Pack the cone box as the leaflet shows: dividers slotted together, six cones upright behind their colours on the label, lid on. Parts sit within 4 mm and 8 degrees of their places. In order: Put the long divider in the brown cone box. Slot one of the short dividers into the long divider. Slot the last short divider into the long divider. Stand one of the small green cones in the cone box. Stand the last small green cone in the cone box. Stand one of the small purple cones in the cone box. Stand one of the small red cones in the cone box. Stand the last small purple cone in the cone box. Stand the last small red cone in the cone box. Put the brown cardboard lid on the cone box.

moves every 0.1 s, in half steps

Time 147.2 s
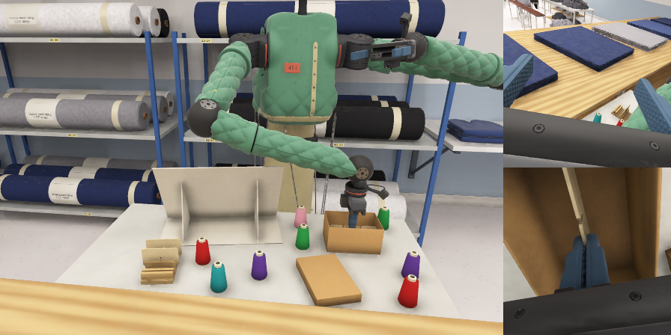C521 R583649502500600500492500400002e463556518 L579509492425507435435510576110e731528581

R499504502500500500512
hold
hold
hold
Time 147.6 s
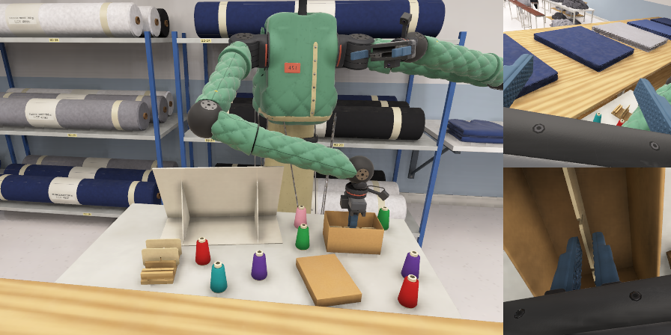C521 R583649502500600501492501400014e463557518 L579509492425507435435510576110e731528581

hold
hold
R497498501
R496498501
hold
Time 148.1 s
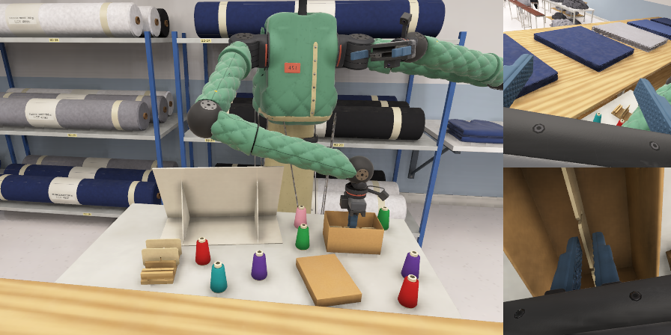C521 R583650502500600501492501400014e463557518 L579509492425507435435510576110e731528581

hold
hold
R497462503
R497426503
R489402496
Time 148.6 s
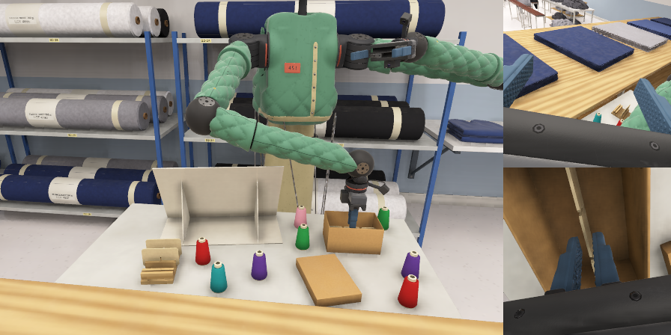C521 R583642502500600500492500400014e462553517 L579509492425507435435510576110e731528581

R475406491
R447430475e458456498
R422468462500498500520
R404486452500496500500
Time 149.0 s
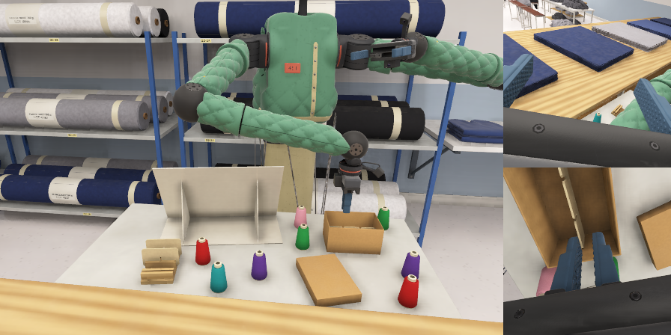C521 R573628497500600500492500400018e451543517 L579509492425507435435510576110e731528581

R402494453
R402496453500498500500
R406496455
R406496455499498502500
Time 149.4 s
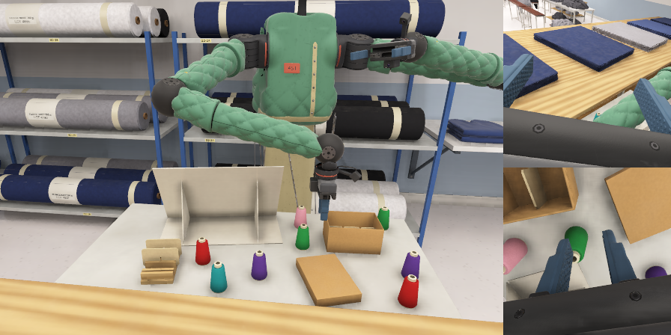C521 R552628486500600500494500400034e435540523 L579509492425507435435510576110e732528581

R405496456500496500500e447486524
R402496460500496500500e447486526
R397496462e446486528
R397496468500498500500
